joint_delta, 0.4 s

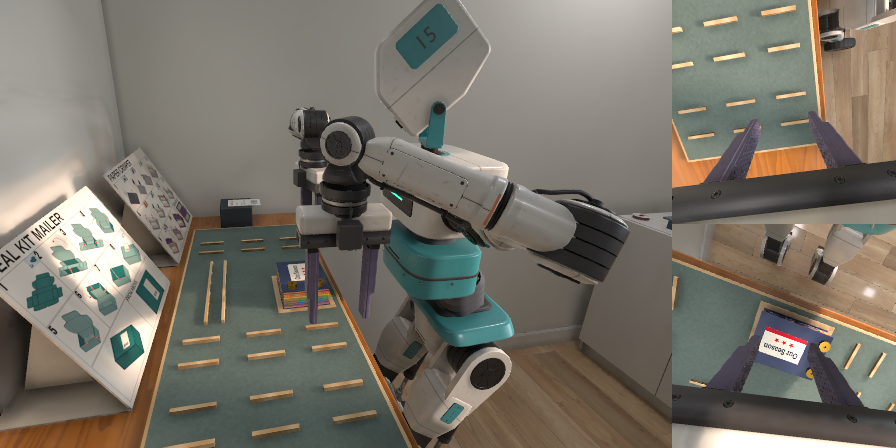R joints 113 13 -86 100 -67 94 75, 357 9 154, 0 1 -100, -23 97 1, 70. L joints 138 72 -114 107 -70 106 126, 377 381 173, 1 -1 -100, -100 -2 -1, 70. Torso joints 306. Base. Camera 503 885 505, -21 -91 -35, -98 21 3

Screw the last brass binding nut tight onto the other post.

R513552514523519528480500 L535511485451487540442500 T501 B500500500
